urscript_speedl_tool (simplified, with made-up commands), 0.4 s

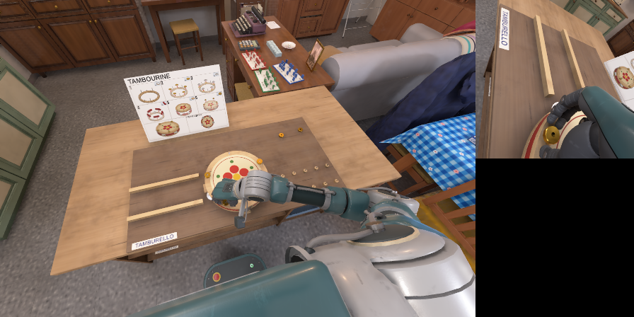R -46 643 216, 2 100 1, -94 2 33, 30, tips 15 24 125, 23 69 125, 6 69 126, -10 40 65, -21 39 59. Base. Camera 723, 0 84 54, 100 0 0

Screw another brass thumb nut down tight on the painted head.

speedl(in_tool([0.002, -0.001, 0.003, 0.00, 0.00, -1.91]), a=5)
rq_move(174)
set_thumb([0.000, 0.000, 0.000])
set_index([0.000, 0.000, 0.000])
set_middle([0.000, 0.000, 0.000])
set_ring([0.000, 0.000, 0.003])
set_little([-0.001, -0.001, 0.003])
set_base([0.000, 0.000, 0.000])
